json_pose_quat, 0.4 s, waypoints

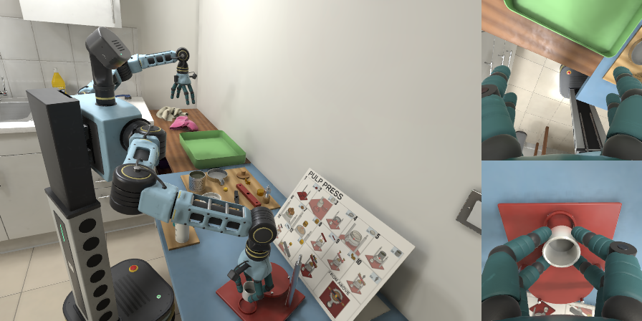R 78 -684 875, 0 1 -100, 5 100 1, 21, tips 19 -19 131, 19 18 131, -19 18 131, -19 -19 131. L 536 198 1132, 0 0 -100, 0 -100 0, 112, tips 19 66 131, 19 -66 131, -19 -66 131, -19 66 131. Base. Camera -354 -947 1508, 70 56 -45, 66 -75 10
{"right": {"position": [0.078, -0.684, 0.875], "rotation": [0.002, -0.027, -1.000, -0.003], "gripper": 0.021, "thumb": [0.019, -0.019, 0.131], "index": [0.019, 0.018, 0.131], "middle": [-0.019, 0.018, 0.131], "ring": [-0.019, -0.019, 0.131]}, "left": {"position": [0.536, 0.198, 1.132], "rotation": [0.001, -1.000, 0.000, 0.001], "gripper": 0.112, "thumb": [0.019, 0.066, 0.131], "index": [0.019, -0.066, 0.131], "middle": [-0.019, -0.066, 0.131], "ring": [-0.019, 0.066, 0.131]}, "base": [0.000, 0.000, 0.000]}

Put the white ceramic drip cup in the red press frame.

{"right": {"position": [0.074, -0.685, 0.873], "gripper": 0.006, "thumb": [0.018, -0.012, 0.129], "index": [0.020, 0.007, 0.127], "middle": [-0.018, 0.006, 0.127], "ring": [-0.018, -0.007, 0.126]}, "left": {"position": [0.536, 0.199, 1.132]}}
